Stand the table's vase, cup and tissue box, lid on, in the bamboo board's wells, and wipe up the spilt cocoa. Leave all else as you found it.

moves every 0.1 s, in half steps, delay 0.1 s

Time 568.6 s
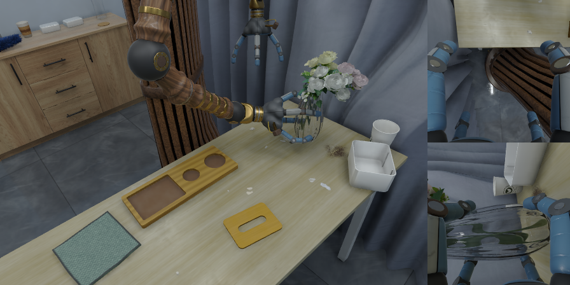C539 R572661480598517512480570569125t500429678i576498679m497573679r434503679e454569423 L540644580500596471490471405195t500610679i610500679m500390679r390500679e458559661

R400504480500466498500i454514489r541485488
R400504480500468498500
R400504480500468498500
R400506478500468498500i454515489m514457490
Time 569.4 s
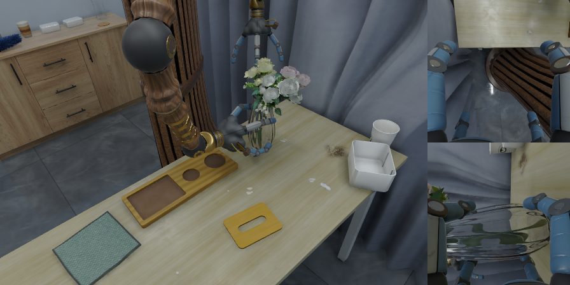C539 R527663472581516557450570551125t500429678i576498679m497574679r434503679e465553401 L540644580500596471490471405195t500610679i610500679m500390679r390500679e458559661

R401508476500470498500
R403508476500468498500i454517489m516457489r540483487
R405508477500468500500e514504501
R407508477500468500500e509506504
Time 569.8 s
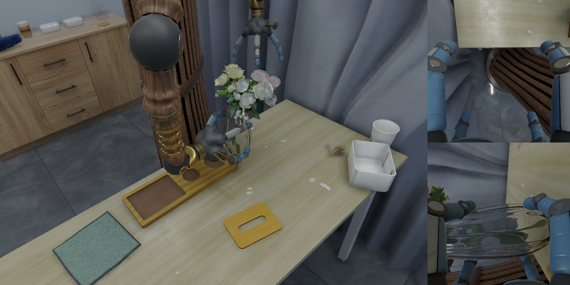C539 R505665467566516574440570538125t500429678i576498679m497574679r434503679e468552399 L540644580500596471490471405195t500610679i610500679m500390679r390500679e458559661

R418506481500472500500
R439504488500480500500
R463502492502488500500i454518489m517457489r540482488
hold
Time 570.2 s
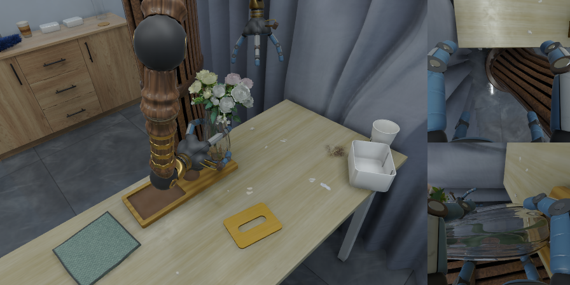C539 R488667464552516584434570527125t500429678i576498679m497574679r434503679e470553400 L540644580500596471490471405195t500610679i610500679m500390679r390500679e458559661

R497498504500498500500
hold
Rt499524496i454519489m518457489r540481488
hold
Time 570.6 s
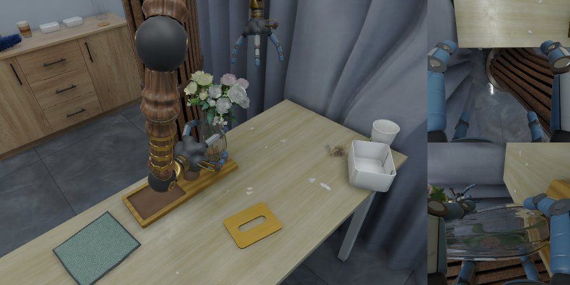C539 R487667463551516585433570526125t500429678i576498679m497574679r434503679e470553400 L540644580500596471490471405195t500610679i610500679m500390679r390500679e458559661

R500498502
R501500504t499524496m519457489r540480488
R501500504500500498500
hold
Rt499524496i454520488m520457488r539480487
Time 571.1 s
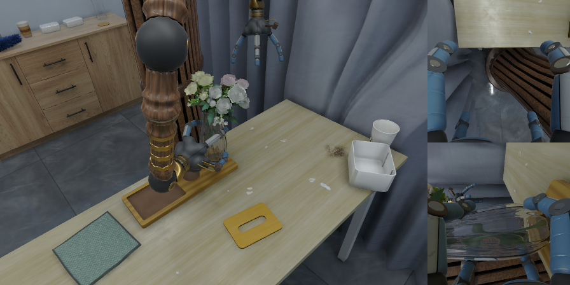C539 R487667464551516585434570526125t500429678i576498679m497574679r434502679e470554401 L540644580500596471490471405195t500610679i610500679m500390679r390500679e458559661

hold
R502498502
R502508500
R502520500
R502522500t499524496i454521488m521457488r539479487
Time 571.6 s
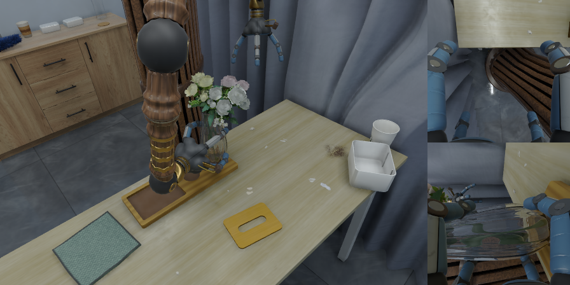C539 R488670463551516585434570526125t500429678i576498679m497574679r433502679e470556403 L540644580500596471490471405195t500610679i610500679m500390679r390500679e458559661

R502518502
R500514502
R500512502
R500508500
